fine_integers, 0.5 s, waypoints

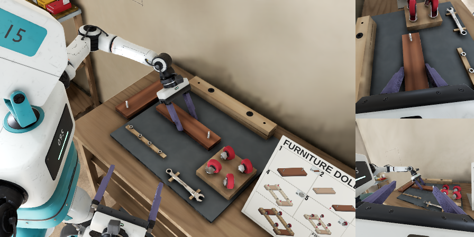R 353 -68 255, 15 99 -7, 94 -16 -29, 128. L 488 358 31, 39 -38 -84, -69 -72 0, 71. Base. Camera 485 -612 1076, -2 69 -73, 100 4 1
35251,-6778,25495,-14868,-9332,-10678,12800,48796,35754,3144,26235,-10503,7768,7057,0,0,0

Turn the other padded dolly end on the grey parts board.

35251,-6777,25493,-14869,-9332,-10678,12800,48885,35715,5003,26364,-10284,7759,6558,-1,2,0
